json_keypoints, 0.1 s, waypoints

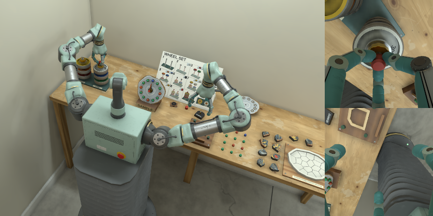R 351 -334 311, 0 1 -100, -99 17 0, 110, tips 0 -63 147, 54 31 147, -54 31 147. L 589 411 186, 2 1 -100, 98 -18 2, 14, tips 0 14 145, 15 -5 144, -12 -8 144. Base. Camera -843 -439 1409, 69 19 -70, 35 -93 10
{"right": {"points": [350.8, -334.9, 431.4, 414.7, -345.0, 311.3, 286.9, -323.0, 311.4], "thumb": [0.0, -63.1, 146.8], "index": [54.4, 31.4, 146.7], "middle": [-54.3, 31.1, 146.7]}, "left": {"points": [586.8, 410.3, 306.0, 605.5, 408.0, 186.3, 572.2, 414.0, 185.7], "thumb": [0.0, 14.4, 144.9], "index": [15.0, -5.1, 144.3], "middle": [-12.0, -8.1, 143.6]}, "base": [0.0, 0.0, 0.000]}

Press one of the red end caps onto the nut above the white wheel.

{"right": {"points": [353.0, -333.9, 431.4, 417.3, -344.2, 311.3, 288.4, -321.9, 311.5], "thumb": [0.0, -64.1, 146.8], "index": [55.1, 31.8, 146.6], "middle": [-54.6, 31.8, 146.6]}, "left": {"points": [587.0, 410.1, 290.8, 596.8, 408.8, 170.8, 577.2, 412.4, 170.8], "thumb": [0.0, -4.8, 134.4], "index": [-11.7, 6.9, 126.9], "middle": [11.8, 6.9, 126.6]}, "base": [-0.2, 0.0, 0.000]}
